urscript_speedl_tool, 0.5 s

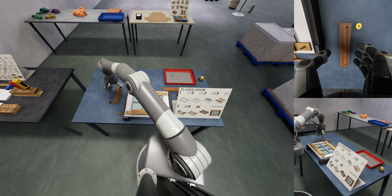R -307 749 588, 0 100 -1, -100 1 7, 75, tips 0 -50 176, 30 48 178, 0 48 178, -30 48 178. Base. Head 11 57. Camera 1679, 0 84 54, 100 0 0

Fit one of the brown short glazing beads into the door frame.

speedl(in_tool([0.001, 0.020, 0.083, 0.00, 0.00, -0.08]), a=5)
rq_move(129)
set_thumb([0.000, 0.000, 0.000])
set_index([0.000, 0.000, 0.000])
set_middle([0.000, 0.000, 0.000])
set_ring([0.000, 0.000, 0.000])
set_base([0.000, 0.000, 0.000])
set_head([0.00, 0.00])
